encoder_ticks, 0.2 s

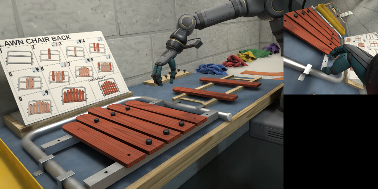R joints -30 19 20 85 15 44 -37, 374 415 103, 1 2 -100, 25 97 2, 35, tips 12 16 104, 20 63 105, 5 63 105. Torso joints 427. Base. Camera -167 1004 289, 73 -63 -27, -67 -73 -10
1712,2269,2280,3010,2220,2544,1633,35,12,16,104,20,63,105,5,63,105,427,0,0,2048

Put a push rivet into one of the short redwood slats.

1786,2202,2244,3093,2250,2514,1633,31,12,19,104,20,61,105,5,61,105,427,0,0,2048
